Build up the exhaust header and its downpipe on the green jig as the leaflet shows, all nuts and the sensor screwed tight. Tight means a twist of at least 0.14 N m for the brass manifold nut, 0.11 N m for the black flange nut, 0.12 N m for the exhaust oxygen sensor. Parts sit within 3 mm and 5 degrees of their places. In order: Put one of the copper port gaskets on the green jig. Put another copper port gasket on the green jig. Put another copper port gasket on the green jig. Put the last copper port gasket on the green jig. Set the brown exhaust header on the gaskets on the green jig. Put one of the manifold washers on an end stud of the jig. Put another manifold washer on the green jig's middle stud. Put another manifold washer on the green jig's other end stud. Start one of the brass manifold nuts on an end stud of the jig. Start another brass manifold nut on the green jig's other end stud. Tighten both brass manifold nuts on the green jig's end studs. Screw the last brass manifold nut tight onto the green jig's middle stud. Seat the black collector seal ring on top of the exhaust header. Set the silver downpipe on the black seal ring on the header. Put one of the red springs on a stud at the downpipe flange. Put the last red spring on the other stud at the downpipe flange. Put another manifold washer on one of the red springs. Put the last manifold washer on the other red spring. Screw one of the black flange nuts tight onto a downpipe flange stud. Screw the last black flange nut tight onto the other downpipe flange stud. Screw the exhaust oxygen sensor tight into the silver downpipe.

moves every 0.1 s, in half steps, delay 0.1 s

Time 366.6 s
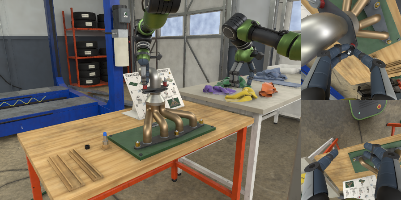C515 R600547480500600500412500453062t500460645i512539646m488539647e634508403 L497549513504598520484521403007t500512644i512489646m488487646e514469437

L496494502499646502500
L498496503498646503500
L499496504497646508500
L501496506496646515500
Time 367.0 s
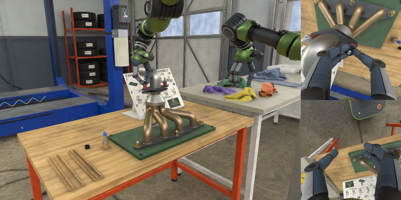C515 R600547481500600500412500453062t500460645i512539646m488539647e634508403 L496549514516598513427520435007t500512644i512489646m488487646e516473434

L503496505498644519500
L505496504501634518500
L503498502502618514500
L503498500503582510500
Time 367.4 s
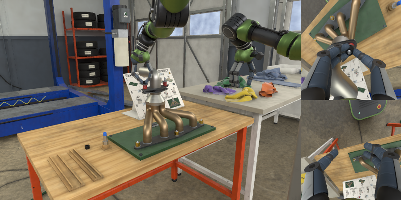C515 R600547481500600500412500453062t500460645i512539646m488539647e634508403 L496549514513599499401513503007t500512644i512488646m488488646e520480429

L502498497502548504500t500473484i500526487m500519490
Li500528486m500516492
L503500492i500531484m500503499
Li500532483m500497502
